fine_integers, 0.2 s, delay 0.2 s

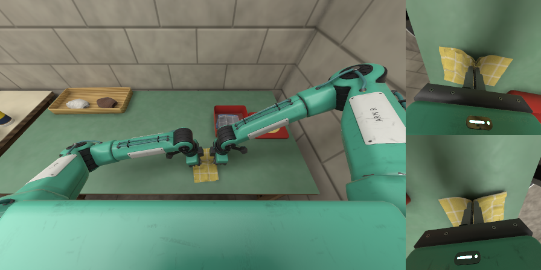R 415 -62 42, 0 14 -99, -100 -6 -1, 4. L 410 20 43, 1 -26 -97, 100 6 0, 4. Base. Head 0 54. Camera 128 0 666, 58 0 -81, 0 -100 0
41490,-6153,4156,-22102,20786,1523,416,40985,1968,4258,20150,21433,-2648,400,0,0,0,22,9485

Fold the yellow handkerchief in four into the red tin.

41584,-6253,7700,-22071,20827,1527,565,41156,1850,7766,20243,21366,-2675,552,1,14,1,30,9484
